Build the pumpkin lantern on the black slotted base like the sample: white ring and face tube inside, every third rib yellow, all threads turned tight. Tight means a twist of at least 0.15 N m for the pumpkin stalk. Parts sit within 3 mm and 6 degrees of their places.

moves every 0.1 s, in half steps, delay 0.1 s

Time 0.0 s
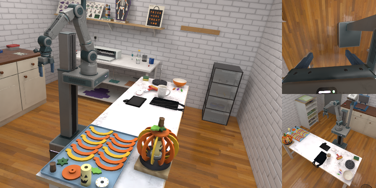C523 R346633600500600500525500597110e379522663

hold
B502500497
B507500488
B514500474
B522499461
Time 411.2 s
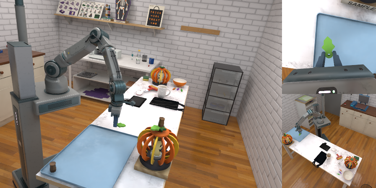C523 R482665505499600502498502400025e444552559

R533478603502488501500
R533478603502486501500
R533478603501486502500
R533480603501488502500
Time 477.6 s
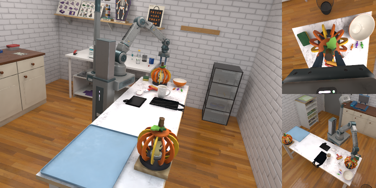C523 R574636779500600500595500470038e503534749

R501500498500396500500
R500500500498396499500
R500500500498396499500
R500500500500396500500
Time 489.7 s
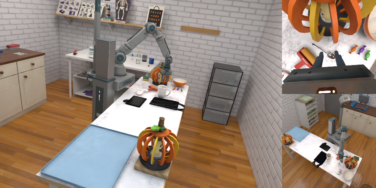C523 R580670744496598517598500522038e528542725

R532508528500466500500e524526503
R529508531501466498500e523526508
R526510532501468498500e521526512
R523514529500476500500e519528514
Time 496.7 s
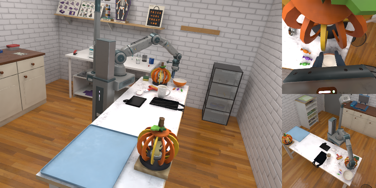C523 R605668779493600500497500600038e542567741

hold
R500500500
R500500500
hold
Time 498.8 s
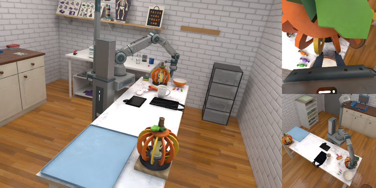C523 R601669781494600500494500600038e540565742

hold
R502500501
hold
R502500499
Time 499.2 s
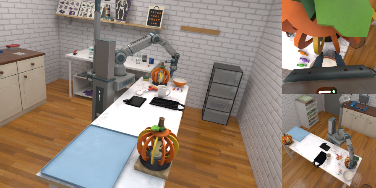C523 R601669781494600500494500600038e540565742

R502498499
hold
R502500501
hold
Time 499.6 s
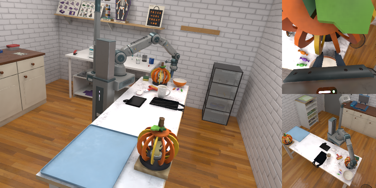C523 R602669781494600500494500600038e541565742

hold
R502500501
hold
hold
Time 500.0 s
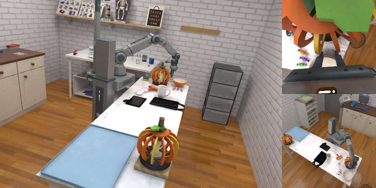C523 R602669781494600500494500600038e541566742

R502498501
hold
R502500501
hold
R502500499
R505498497
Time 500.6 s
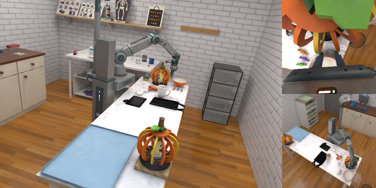C523 R603669781493600500494500600038e541566742

R508498500500498500500
R506500508499492502500
R505502520499486502500
R506500531499476502500
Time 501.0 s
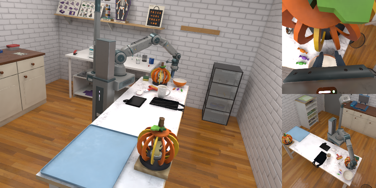C523 R604668782493600499492500600038e542568742

R507500535498468501500
R504500538497466503500
R501500542497464503500
R496502543497464503500
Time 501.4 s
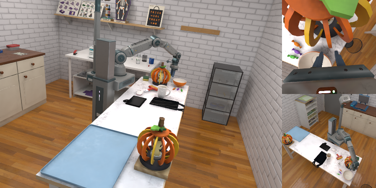C523 R605668789492600496471501596038e543574746

R491502541497464503500
R485502539499464504500
R483502537499464502500
R476506533499466502500
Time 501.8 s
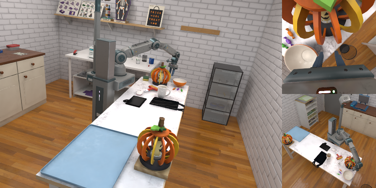C523 R603669798490599492446501584038e543581752

R473506530497466503500
R467508522497464503500
R464510517497464503500
R464510511499466502500
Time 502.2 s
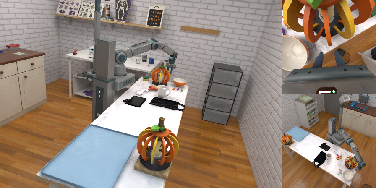C523 R597670804491599488425501567038e541581756

R463512506499468502500
R466514503498476501500
R470514504498484501500
R481510501499492502500
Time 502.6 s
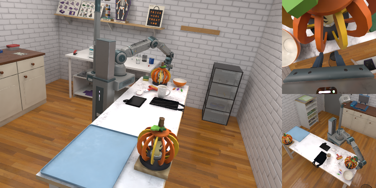C523 R590673806493599485412501548038e538577757

hold
hold
hold
hold
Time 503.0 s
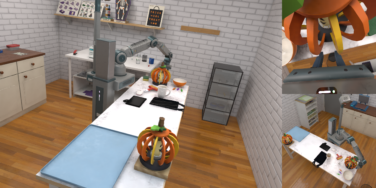C523 R587674806492598484410500545038e538576758

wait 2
R496502493
R491502487
R492500485
R494498490
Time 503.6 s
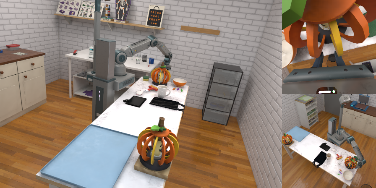C523 R586674804492599485411500545038e538575757

R497500495
R499500498
hold
hold
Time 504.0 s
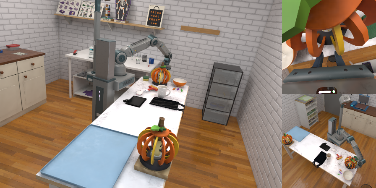C523 R586674803492599485411500545038e537573756

hold
hold
R499500498
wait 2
R500500500
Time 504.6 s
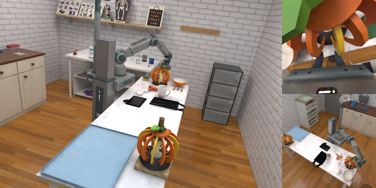C523 R586674803492599485411500545038e537573756

hold
R499500502
hold
R501500502
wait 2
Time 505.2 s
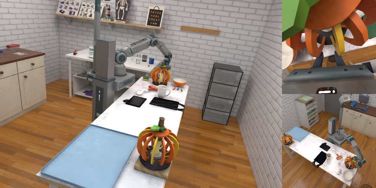C523 R586674803492598484411500545038e537573756

R499500502
R501500502
hold
hold
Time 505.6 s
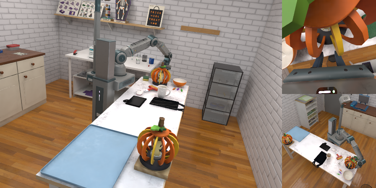C523 R586674804492598484411500545038e537574756

R499500502
R501500502
R501500502
hold
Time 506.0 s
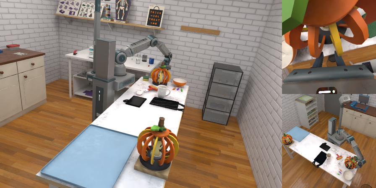C523 R586674804492598485411500545038e537574756

hold
R501500502
hold
R504500507
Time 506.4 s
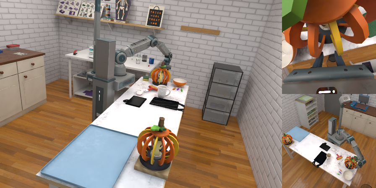C523 R586674805492599485411500545038e538575757

R506498510
R499492510500494500500
R489486509500486500500
R481482517500476500500
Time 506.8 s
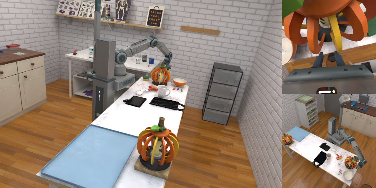C523 R586673806493598484409500542038e537576758

R476484526500468500500
R471488529500466500500
R468492526500464500500
R463496521500464500500e489484503
